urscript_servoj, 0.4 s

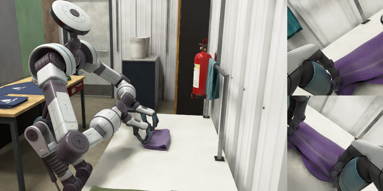R joints 56 41 -73 131 0 -87 76, 530 -45 821, 15 1 -99, 99 2 15, 0, tips 22 54 149, 29 67 152, 6 71 152. L joints 59 53 -75 133 -3 -79 82, 562 137 842, 27 1 -96, -96 -1 -27, 0, tips 22 -56 151, 33 -65 154, 6 -65 152. Torso joints 490. Base. Camera 739 -1475 1502, -14 96 -26, 99 15 0
servoj([0.9798, 0.7157, -1.2749, 2.2829, 0.0038, -1.5269, 1.3346]) # right
rq_move(255) # right
set_thumb([0.022, 0.054, 0.149]) # right
set_index([0.029, 0.067, 0.152]) # right
set_middle([0.006, 0.071, 0.152]) # right
servoj([1.0262, 0.9319, -1.3011, 2.3196, -0.0585, -1.3750, 1.4314]) # left
rq_move(255) # left
set_thumb([0.022, -0.056, 0.151]) # left
set_index([0.033, -0.065, 0.154]) # left
set_middle([0.006, -0.065, 0.152]) # left
set_torso([0.490])
set_base([0.000, 0.000, 0.0000])

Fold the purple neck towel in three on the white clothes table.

servoj([0.9759, 0.7206, -1.3068, 2.2789, -0.0906, -1.5078, 1.3636]) # right
set_thumb([0.025, 0.073, 0.141]) # right
set_index([0.029, 0.052, 0.146]) # right
set_middle([0.006, 0.063, 0.150]) # right
servoj([1.0280, 0.9319, -1.3002, 2.3198, -0.0568, -1.3756, 1.4300]) # left
set_thumb([0.026, -0.080, 0.139]) # left
set_index([0.029, -0.047, 0.145]) # left
set_middle([0.006, -0.057, 0.149]) # left
set_base([0.000, 0.000, -0.0001])
